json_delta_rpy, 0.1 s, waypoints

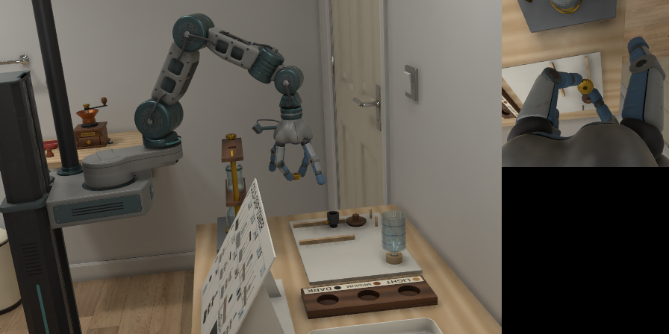R 571 -136 175, 0 0 -100, 88 47 0, 23, tips 0 -21 157, 98 0 156, 0 22 157, -98 0 156. Base. Camera 177 -1686 692, 16 94 -29, 98 -20 -8

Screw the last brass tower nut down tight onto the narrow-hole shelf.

{"arm": {"position": {"x": -2.9, "y": -10.5, "z": 54.9}, "rotation": {"roll": 0.6, "pitch": 0.3, "yaw": 16.5}, "grip": 0.05, "thumb": {"thumb_x": 0.0, "thumb_y": 9.8, "thumb_z": -5.0}, "index": {"index_x": -0.3, "index_y": 0.0, "index_z": 0.2}, "middle": {"middle_x": 0.0, "middle_y": -16.0, "middle_z": -8.3}, "ring": {"ring_x": 0.4, "ring_y": 0.0, "ring_z": 0.2}}}
